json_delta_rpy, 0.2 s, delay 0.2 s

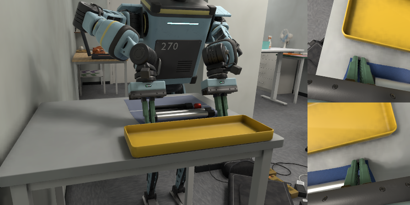R 629 -329 16, 41 -3 -91, -7 -100 0, 6. L 645 -78 16, 41 -3 -91, -6 -100 0, 7. Base. Camera 1275 -541 275, -91 31 -28, 32 95 1

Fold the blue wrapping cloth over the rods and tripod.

{"right": {"position": {"x": 0.4, "y": 0.2, "z": -0.9}, "grip": 0.03}, "left": {"grip": 0.03}}
